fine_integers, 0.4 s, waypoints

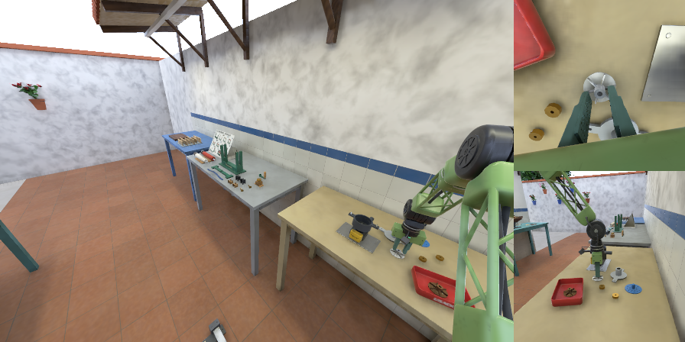R 895 5 21, -1 0 -100, -1 100 0, 28. Base. Camera 17 247 740, 74 51 -44, 57 -82 0
89491,512,2073,156,-31358,-28,2811,0,0,0

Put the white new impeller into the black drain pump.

89479,523,1006,17,-31407,-48,2810,-10,-31,-4
